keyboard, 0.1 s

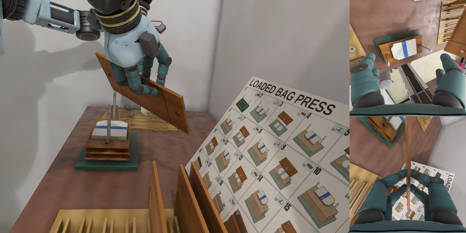R -41 76 470, 26 74 62, 56 -64 53, 0, tips 19 -6 130, 19 9 130, -19 8 131, -19 -6 131. L -124 65 791, -2 93 -37, -3 -37 -93, 112, tips 19 72 128, 19 -72 128, -19 -72 128, -19 71 128. Base. Camera 333, 3 27 96, 100 -10 0

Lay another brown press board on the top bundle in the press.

R> f1 w15 i2 q3 l2 L> d1 r1 s19
